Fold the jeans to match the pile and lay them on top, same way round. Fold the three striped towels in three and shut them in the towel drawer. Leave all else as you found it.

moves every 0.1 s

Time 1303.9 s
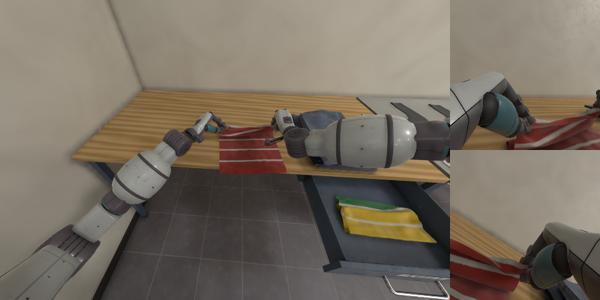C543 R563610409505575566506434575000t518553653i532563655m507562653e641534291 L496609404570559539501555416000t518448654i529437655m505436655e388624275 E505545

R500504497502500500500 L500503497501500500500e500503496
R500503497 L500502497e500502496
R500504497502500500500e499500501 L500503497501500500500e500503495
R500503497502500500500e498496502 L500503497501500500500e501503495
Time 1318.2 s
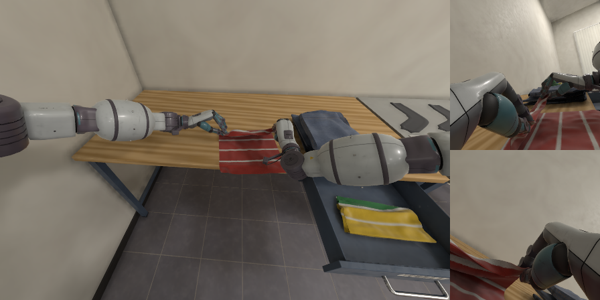C543 R562610400507557582504418556000t518553653i532563655m507562653e639537292 L497609396574567493438564455000t518448654i529437655m505435656e375542315 E505545

R500499500 L500500501500502501500
R500499500501500500500 L500499501500503501500
hold
L500499500501502500500
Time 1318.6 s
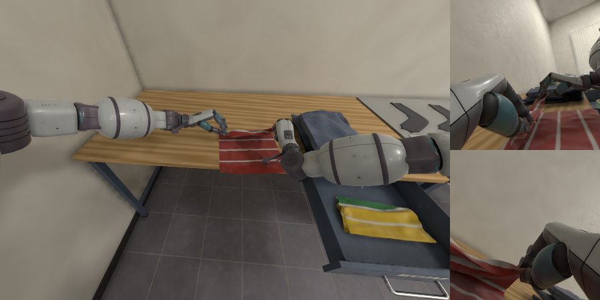C543 R562609400507556583504417556000t518553653i532563655m507562653e639537292 L497609396573568491436563457000t518448654i529437655m505435656e376541316 E505545

L500500500501503500500
L500500500500503501500
L501500501500502501500
L501500501500502501500
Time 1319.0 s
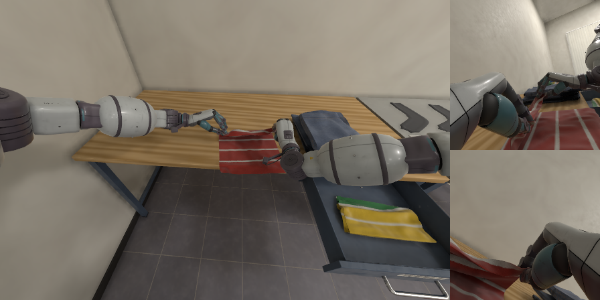C543 R562609400507556583504417556000t518553653i532563655m507562653e639537292 L497609396572568489434563460000t518448654i529437655m505435656e378540317 E505545

R500500501501500500500 L500500500500503501500
L500499500
L500500501501502500500
R500499500 L500500501501502500500
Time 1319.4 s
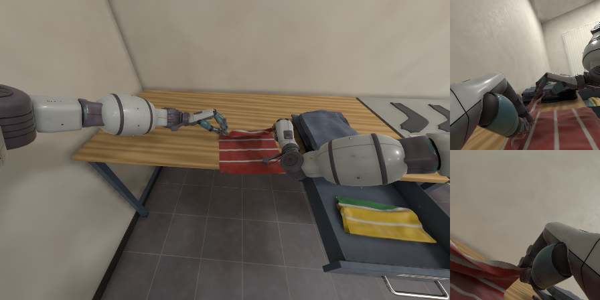C543 R562609400507555583504417555000t518553653i532563655m507562653e639537292 L497609397571569487432563462000t518448654i529437655m505435656e379539319 E505545

L500500500500503501500
L500500500500503501500
hold
L501499500501502500500
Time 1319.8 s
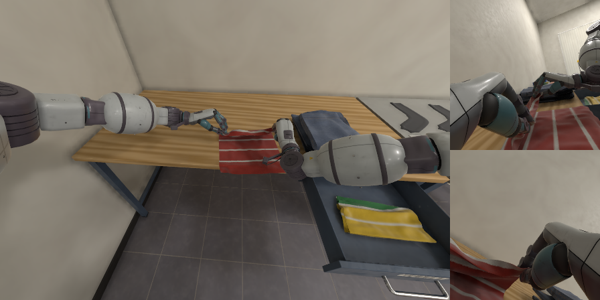C543 R562609400507555583504417555000t518553653i532563655m507562653e639537292 L497609397570570485430563465000t518448654i529437655m505435656e381539320 E505545

R500500500501500500500 L500499500501503501500
L500499501
L500500501500502501500
L500500500500502500500
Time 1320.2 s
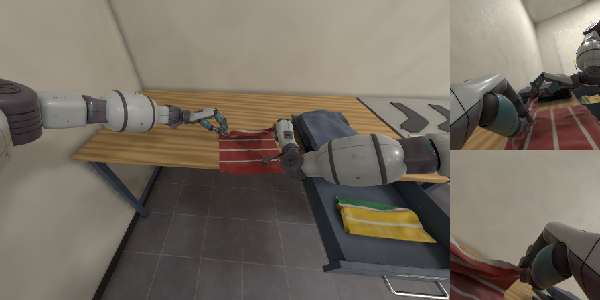C543 R562609400507555583504416554000t518553653i532563655m507562653e639537292 L497609397569571483428562468000t518448654i529437655m505435656e383538321 E505545

L500500500500503500500
hold
L501500501501502501500
R500500500501500500500 L501500500501502501500
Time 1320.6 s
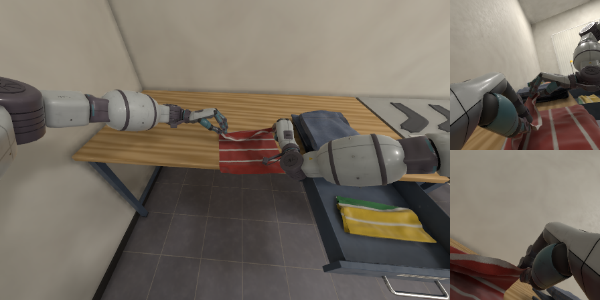C543 R562609400507555583504416554000t518553653i532563655m507562653e639537292 L497609397568571481428562470000t518448654i529437655m505435656e384538322 E505545

L501499500500503501500
L500500500500503501500
hold
L500500500500502500500
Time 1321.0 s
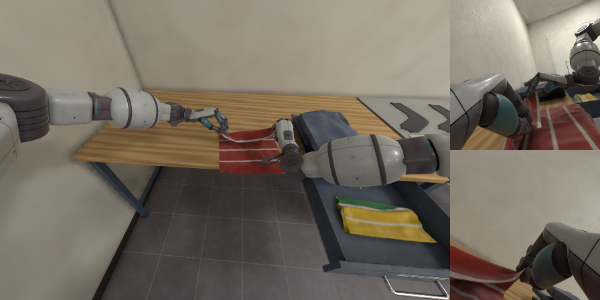C543 R562609400507554584504416554000t518553653i532563655m507562653e639538292 L497609397567572479426561473000t518448654i529437655m505435656e386537323 E505545

R500499500 L500500500500503500500
L500500500500503501500
R500500500501500500500 L500500501501502501500
L501500501501502501500
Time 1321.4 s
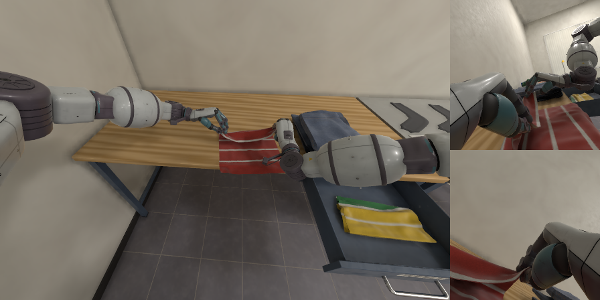C543 R562609401507554584504416553000t518553653i532563655m507562653e639538293 L497608397565572477424561476000t518448654i529437655m505435656e388537324 E505545

R500500500 L500500500500502501500
L500499500500502500500
L500500500501502500500
L500500500501503501500
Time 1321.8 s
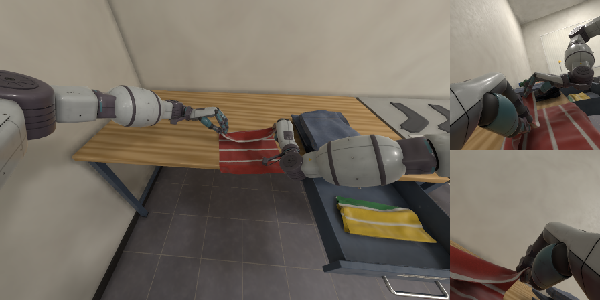C543 R562609401507553584504415553000t518553653i532563655m507562653e639538293 L497608397564573476423561478000t518448654i529437655m505435656e389537324 E505545

L500500501500503501500
hold
R500500500501500500500 L501501500500502500500
R500500500
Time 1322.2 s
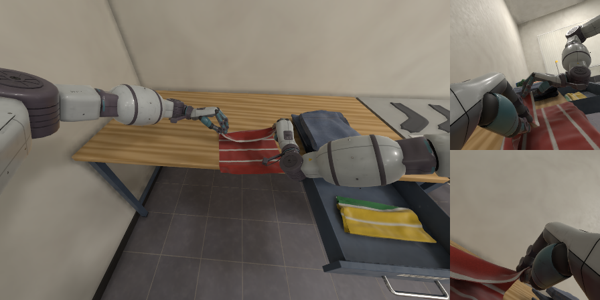C543 R562609401507553584504415553000t518553653i532563655m507562653e639538293 L497609397563573474422560481000t518448654i529437655m505435656e391537325 E505545

L500500500500502501500
hold
hold
hold
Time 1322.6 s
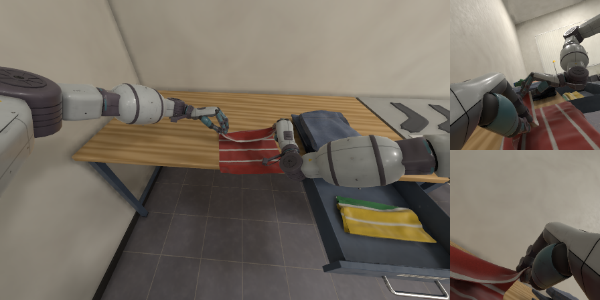C543 R562609401507552585504415552000t518553653i532563655m507562653e639538293 L497609397562574473421559483000t518448654i529437655m505435656e392536326 E505545

hold
hold
R500501499 L500500499500500499500
L500501499
R500502499 L499502499501500499500
